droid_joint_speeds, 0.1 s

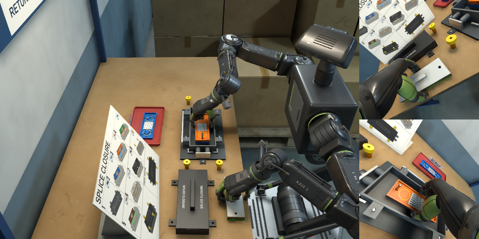R joints 102 20 -92 111 65 -89 91, 462 -2 43, 0 0 -100, 100 1 0, 35, tips 14 12 124, 15 79 125, 7 45 65, -10 42 58, -21 41 53. L joints 130 99 -119 139 69 -73 44, 356 344 14, 1 0 -100, -100 0 -1, 63, tips 15 -7 124, 24 -84 126, 7 -86 125, -10 -40 66, -21 -39 60. Torso joints 240. Base. Camera 491 1135 996, 4 -78 -63, -100 -3 -2

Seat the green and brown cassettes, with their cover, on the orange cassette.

[0.00, 0.00, 0.00, 0.00, 0.00, 0.00, 0.00, 0.62, 0.000, -0.011, 0.000, 0.000, 0.032, 0.000, 0.000, 0.000, 0.000, 0.000, 0.000, 0.000, 0.000, 0.000, 0.000, 0.00, 0.00, 0.00, 0.00, 0.00, 0.00, 0.00, 0.55, 0.000, 0.000, 0.000, 0.000, -0.040, 0.001, 0.000, 0.000, 0.000, 0.000, 0.000, 0.000, 0.000, 0.000, 0.000, 0.000, 0.000, 0.000, 0.00]
